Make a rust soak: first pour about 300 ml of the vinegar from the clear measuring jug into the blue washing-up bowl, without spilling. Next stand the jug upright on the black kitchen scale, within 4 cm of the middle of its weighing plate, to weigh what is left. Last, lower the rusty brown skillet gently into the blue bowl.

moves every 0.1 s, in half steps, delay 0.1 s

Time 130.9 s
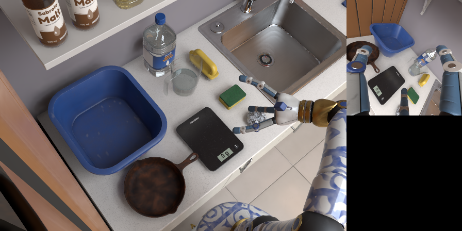C563 R565709367415543531535502594142t500418647i571541647m429541647e583671275

hold
R496504507503498497500
R491508518508496492500
R483514535517494484500
R474520551525492475500
R466528568531488467500
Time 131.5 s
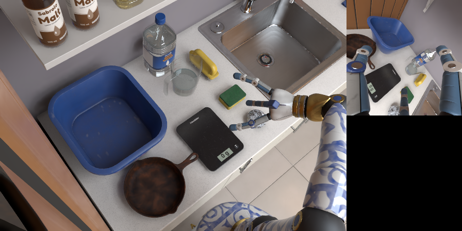C563 R562711372418548531530490595142t500418647i571541647m429541647e584671277

R461536581535484459500
R457538588537480454500
R456538590537478454500
R456540592537474454500
R453542593533474453500
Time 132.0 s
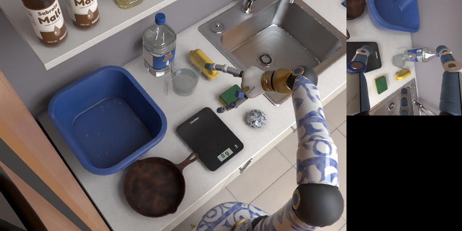C563 R552722395434567535501454589142t500418647i571541647m429541647e586671291

R451542593530474454500
R452544589527474457500
R455548586523474460500
R456550582519476466500
R461548571513482472500
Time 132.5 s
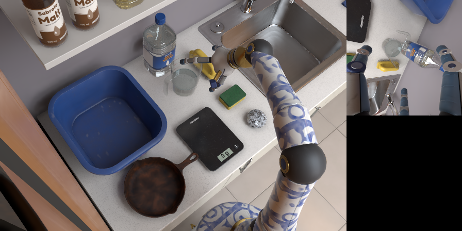C563 R540735419454581537458444571142t500418647i571541647m429541647e584675314

R469542558510486478500
R476534544508492485500
R482526530506496491500
R492514516
R497504505502498499500
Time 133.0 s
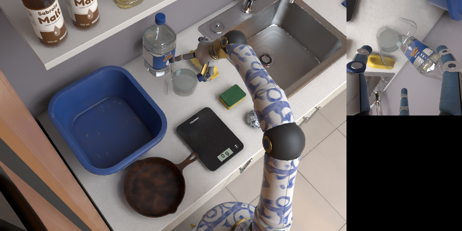C563 R533745432463585538442447562142t500418647i571541647m429541647e578683330

hold
hold
R500502500
R497512503497502497500
R495524505495502497500
R491540510493500494500
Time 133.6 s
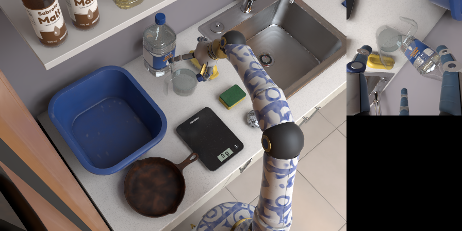C563 R532747433465586537441449563142t500418647i571541647m429541647e577684332

R491550512492500492500
R488556514492500492500
R486556513493500494500
R487552511495500495500
R489546510497500495500
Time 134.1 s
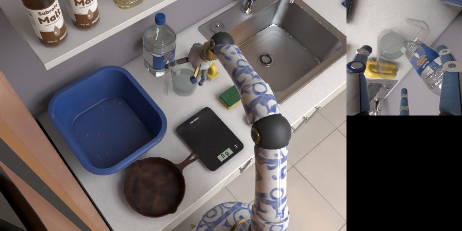C563 R530759436470590532439456566142t500418647i571541647m429541647e573690339

R494534509499500498500
R496524507
R497512503498500500500
hold
hold
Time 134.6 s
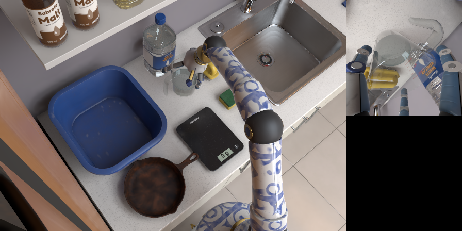C563 R528768438472591529437459567142t500418647i571541647m429541647e571694343

hold
R500500500
Rt500503500i498499500m502499500
Rt500505500i496498500m504498500
Ri496498500m504498500
Rt500504500i496498500m504498500
Rt500499500i496498500m504498500
Ri496498500m504498500
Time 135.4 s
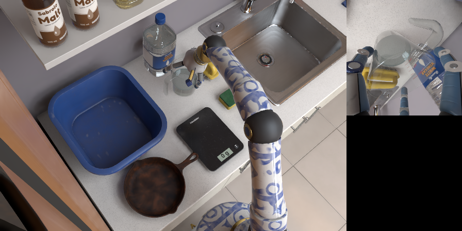C563 R528768437472591529437459567137t500422646i565538647m435538647e571694343

Ri497498499m503498499
Ri497498499m503498499
Ri497498500m503498500
Ri495497500m505497500
Ri495497500m505497500
hold
Ri495497500m505497500
Ri495497500m505497500
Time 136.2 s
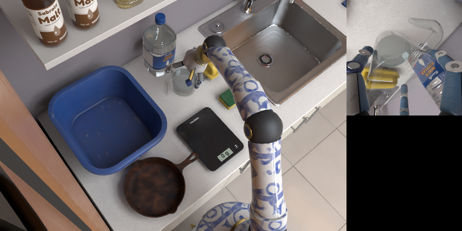C563 R528768438472591529437459567123t500421647i556532646m444532646e571694343

Ri495497500m505497500
Ri495497500m501500500
Rt500512502i491495501m509494501
Rt500527503i473484498m528484498
Rt500541501i457475490m544475490
Rt500543500i453472486m548472486
R500500500502500500500
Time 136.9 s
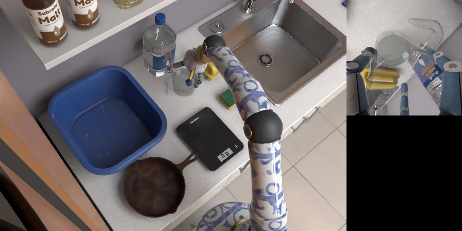C563 R528768437472592529437460567113t500425647i550530646m449530646e570695344

hold
hold
Rm547473486
hold
R500498500
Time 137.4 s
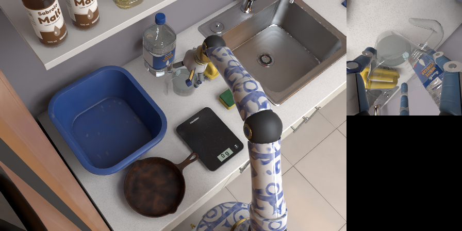C563 R528768437472592529437460567113t500425647i550530646m449530646e570694343

R500486500
R500472500
R499452498501502502500
R500434494500504502500
R495420486500510502500
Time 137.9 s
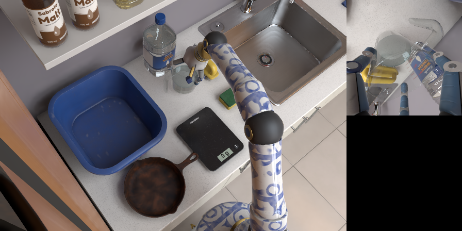C563 R528761437472591530438459567112t500425647i550529646m449530646e571693342

R489412479497516503500
R485406471497518505500
R485404469496520507500
R484406467496520507500
R476408463496520509500
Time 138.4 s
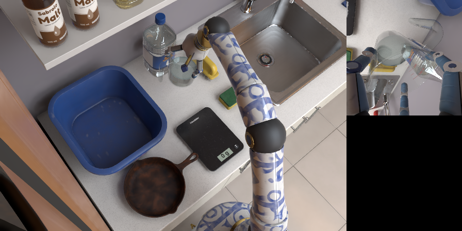C563 R525738431472591532452458577112t500425647i550529646m449530646e569688335

R459420459495524511500
R444434453494526515500
R428458449493524519500
R423480447493522521500
R418494448495520521500i454474486m547474486
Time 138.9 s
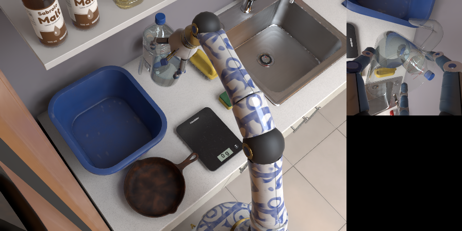C563 R510721419467588534476458588112t500425647i550529647m449530646e566684327

R416502448496520522500
R417506446496520522500
R417506446496520522500
R417506446498518522500
R418506448498518522500
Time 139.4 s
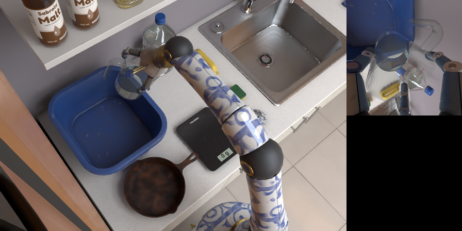C563 R486723405458582538502459591112t500425647i550529646m449530646e562680317

R418506448500520523500
R416506448501520521500
R421504447501518521500
R427506453503516519500
R440504460504514517500
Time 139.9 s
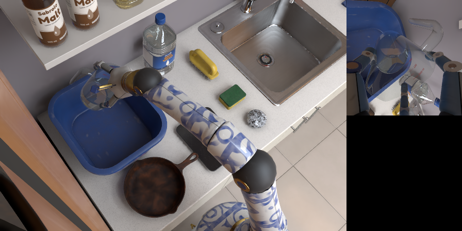C563 R464725392450573547527461588112t500425647i550529647m449530646e557679309

R453502467502510515500
R467500477501508511500t500542500m548475486
R479498486500506506500
R489498493501502504500
hold
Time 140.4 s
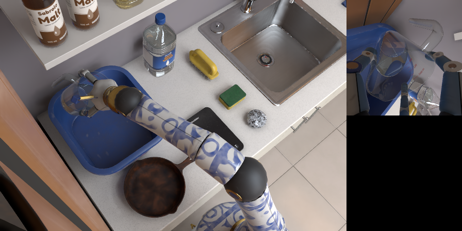C563 R453726385448568552537463585112t500425647i550529646m449530646e552680305

hold
hold
R504500499500500506500
R504504499501500511500
R507508498502500515500
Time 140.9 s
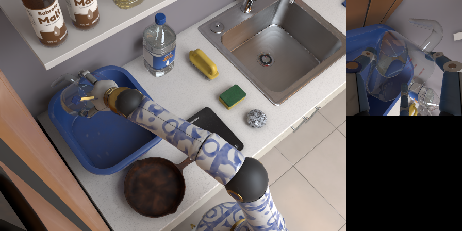C563 R453727386446566553538463585112t500425647i550530646m449530646e552679305

R507512498504500517500
R509516498505500522500
R509520496505500522500
R511520497503500521500
R509518496503500519500
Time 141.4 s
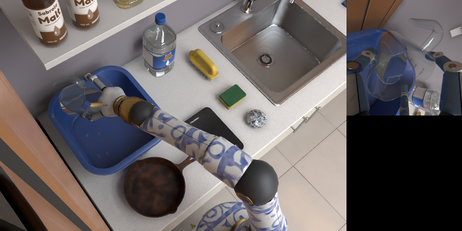C563 R455732385435552555545468583112t500425647i550530646m449530646e557677302

R509516498504500517500
R507514498504500516500
R509514498502500515500
R509514496502500515500
R509512498504500517500
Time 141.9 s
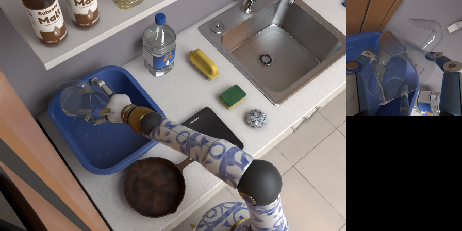C563 R457737385429542557549472582112t500425647i550530646m449530646e558676302

R507510496504500517500
R509510498502500515500
R509510498502500515500
R507510498503500513500
R507508498503500511500
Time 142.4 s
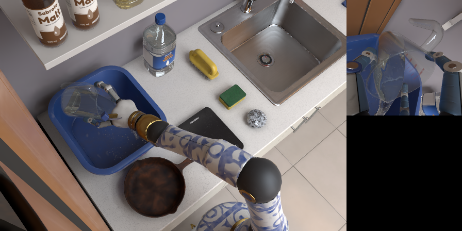C563 R458740384424530558553476582112t500425647i550530646m449530646e558677304

R507506498501500511500
R506506500501500511500
R506504500501500511500
R505504497502500509500
R505502497504500509500
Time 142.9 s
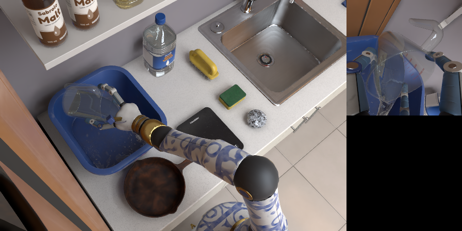C563 R460742384422522558555480581112t500425647i550530646m449530646e557677305

R506500500503500511500
R506496500501500511500t500542500i453474486m548476486
R504496499500500506500
R502498499501500504500
hold
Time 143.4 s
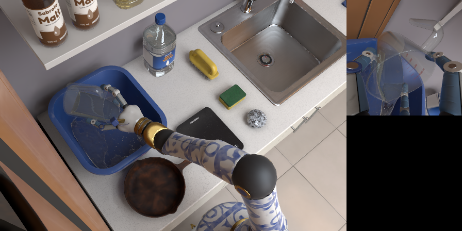C563 R461742384421516559556482581112t500426647i550530646m449531646e556678306

hold
hold
hold
R500496500500500500500
R498494501499500496500
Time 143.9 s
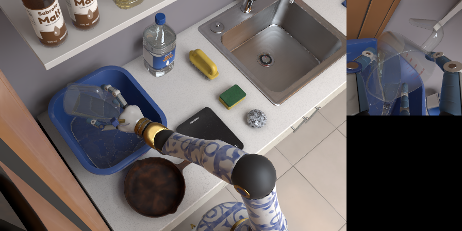C563 R461742384420515559556482581112t500426647i550530646m449531646e556678306

R493488502497500489500
R489482501495500478500
R487476501495500472500i454475486
R483470502492500465500
R481464503491500461500
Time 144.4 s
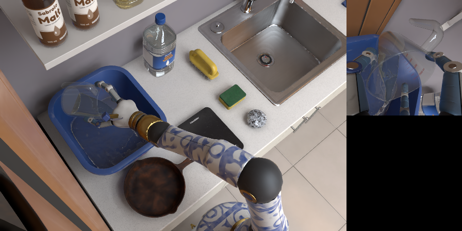C563 R458738384425533558552475582112t500426647i550530646m449531646e559677304

R481458503492500459500
R487454503490500458500e485506509
R510456502490500458500
R540458506491500461500
R569468503492500465500
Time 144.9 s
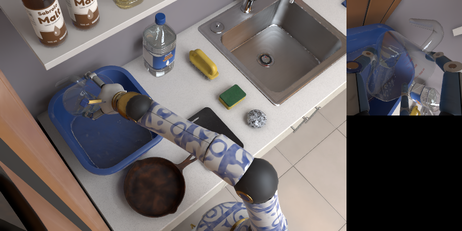C563 R457728385445564553539464585112t500426647i550530646m449531646e557677303

R590480502495500472500
R604488504496500476500
R607492503495502478500
R605492502493502480500
R605492502493500480500
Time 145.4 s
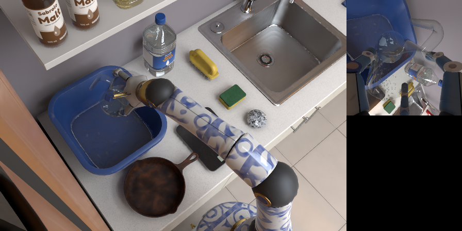C563 R483724386463579550529459586112t500426647i550530646m449531646e566674301

R607492503495500478500
R607492503495502478500
R604492504495502478500
R604494504493502478500
R607496503493502478500
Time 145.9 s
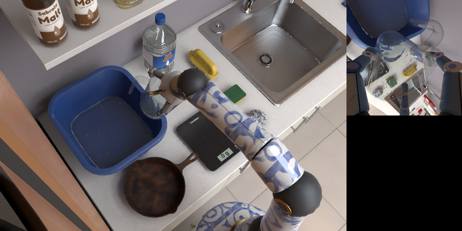C563 R512722387479586546521458588112t500426647i550530646m449531646e576671296

R605500502495500478500
R602516503495500478500
R596534504495502480500
R580558502496502483500
R564574500497500487500
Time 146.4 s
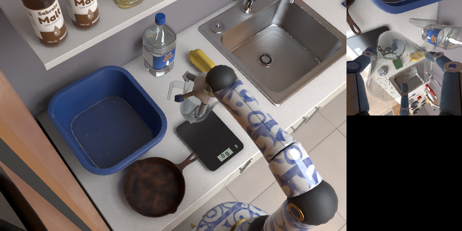C563 R539726387497591542514459590112t500426647i550530646m449531646e583671292

R545586501498500491500
R533590500
R525590500499500496500
R521586499499500496500
R517572498
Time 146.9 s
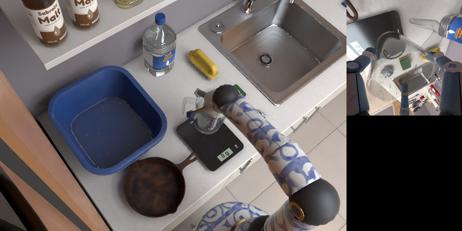C563 R550753388503591541511459591112t500426647i550530646m449531646e583671292

R513556497499500498500
R509538498
R502524499
R500514498
R500510500
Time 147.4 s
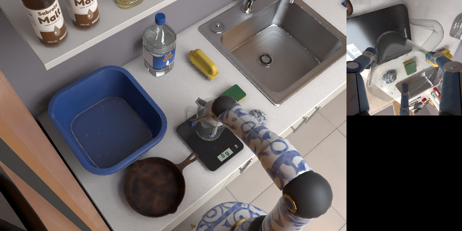C563 R552763387504591541510459591112t500426647i550530646m449531646e581671295

R500506500
hold
hold
hold
hold
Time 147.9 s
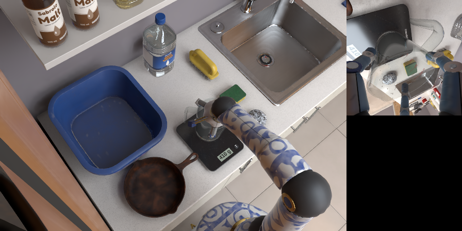C563 R552764387504591540510459591112t500426647i550531646m449532646e580671295

hold
hold
R500502500t501536500
Rt501532501i461479494m540480494
Rt501520503i475486500m526487500
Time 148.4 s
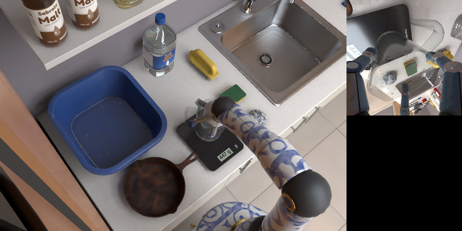C563 R552764387504591540510459591113t500426646i550531646m449532646e580671295

Rt500504503i497498504m503497504
Rt500494501i516507502m485506502
Ri516507500m485506500
hold
Rt500496499i509504498m491504498
